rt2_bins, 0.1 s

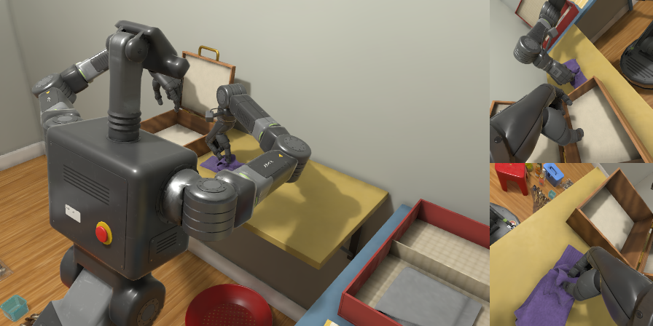R 496 80 30, 2 -42 -91, -4 91 -42, 0, tips 15 32 124, 17 49 125, 6 45 63, -10 43 56, -22 41 51. L 484 306 163, 16 9 -98, -5 99 9, 35, tips 15 -12 124, 15 -81 125, 6 -43 74, -10 -40 66, -22 -39 60. Base. Camera -426 -638 733, 70 49 -52, 59 -81 3

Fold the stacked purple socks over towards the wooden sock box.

0 128 129 130 128 128 128 255 128 126 128 127 131 130 128 128 128 128 128 128 128 128 128 128 128 128 128 128 128 161 128 128 128 128 128 128 128 128 128 128 128 128 128 128 128 128 128 128
